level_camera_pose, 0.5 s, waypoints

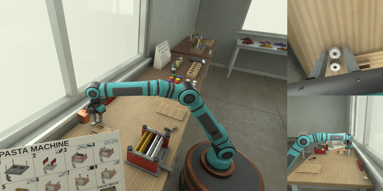R -259 721 838, 0 100 0, 90 0 -43, 37. Base. Camera 740, 3 53 85, 100 -6 0
R435680459500600500590500457037 B500500500

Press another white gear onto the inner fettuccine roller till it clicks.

R435681459500600500590500457003
